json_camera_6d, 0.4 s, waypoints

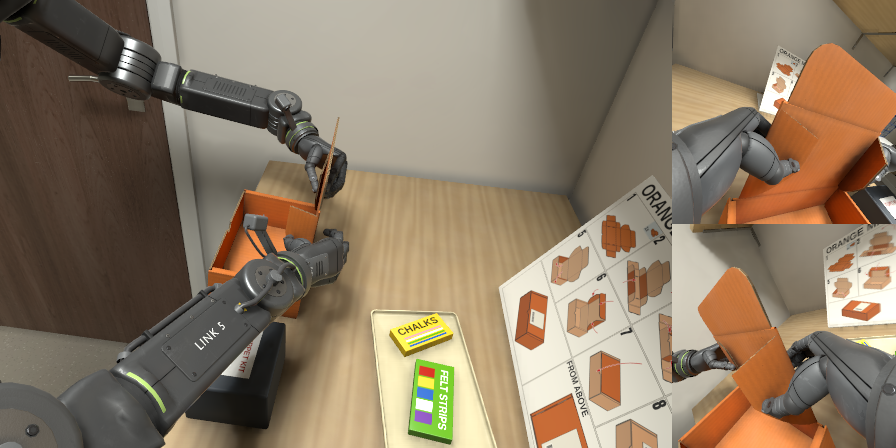R -34 20 718, -21 -26 94, 98 -6 20, 44, tips 12 5 104, 18 62 105, 3 62 105, -10 62 102, -23 70 92. L -17 -62 825, -7 85 -51, -100 -9 -1, 3, tips 13 -23 104, 18 -39 104, 3 -38 104, -10 -39 100, -23 -43 91. Base. Camera 1442, 7 -79 -60
{"right": {"position": [-0.034, 0.020, 0.718], "rotation": [-0.006, -0.964, -0.266, 0.978, -0.062, 0.201], "gripper": 0.044, "thumb": [0.012, 0.005, 0.104], "index": [0.018, 0.062, 0.105], "middle": [0.003, 0.062, 0.105], "ring": [-0.010, 0.062, 0.102], "little": [-0.023, 0.070, 0.092]}, "left": {"position": [-0.017, -0.062, 0.825], "rotation": [0.055, -0.512, -0.857, -0.996, -0.087, -0.012], "gripper": 0.003, "thumb": [0.013, -0.023, 0.104], "index": [0.018, -0.039, 0.104], "middle": [0.003, -0.038, 0.104], "ring": [-0.010, -0.039, 0.100], "little": [-0.023, -0.043, 0.091]}, "base": [0.000, 0.000, 0.000]}

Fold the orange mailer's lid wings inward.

{"right": {"position": [-0.032, 0.017, 0.724], "rotation": [0.056, -0.963, -0.263, 0.997, 0.043, 0.057], "gripper": 0.036, "thumb": [0.013, 0.007, 0.105], "index": [0.018, 0.054, 0.105], "middle": [0.003, 0.054, 0.105], "ring": [-0.010, 0.053, 0.102], "little": [-0.023, 0.075, 0.091]}, "left": {"position": [-0.017, -0.061, 0.825], "rotation": [0.051, -0.508, -0.860, -0.997, -0.083, -0.010], "gripper": 0.001, "thumb": [0.013, -0.052, 0.091], "index": [0.015, -0.023, 0.096], "middle": [0.006, -0.024, 0.093], "ring": [-0.010, -0.038, 0.100], "little": [-0.023, -0.044, 0.091]}, "base": [0.000, 0.000, 0.000]}
